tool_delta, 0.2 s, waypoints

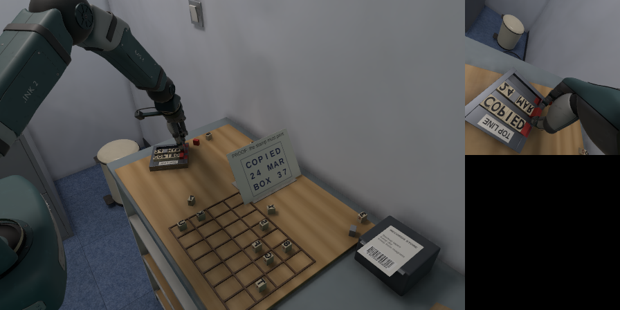R -202 597 908, 14 96 -23, 3 23 97, 8, tips 15 31 124, 15 63 125, 6 43 72. Base. Camera 655, -4 58 81, 100 6 0

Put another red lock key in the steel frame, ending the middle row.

R501502502500500500497t500502500i500498500m500500500 B500500500
